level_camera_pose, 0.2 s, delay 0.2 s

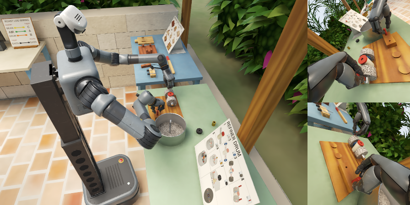R 7 932 938, 0 100 0, 75 0 66, 23, tips 17 26 123, 25 65 125, 6 65 125, -13 40 67. L 97 908 1179, 6 100 -3, -56 6 82, 4, tips 18 -35 123, 24 -51 123, 6 -60 125, -14 -43 57. Base. Camera 1011, -1 67 74, 100 2 0
R502733485500600500575500566023t500500500i500500500m500500500r500500500 L524727545506600497444506582004t500500500i500500500m500500500r500500500 B500500500

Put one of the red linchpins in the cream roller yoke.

R502733485500600500575500566011t500505500i499492500m500492500 L524727545506600497444506582027t499510500i501482502m500490499r500501506
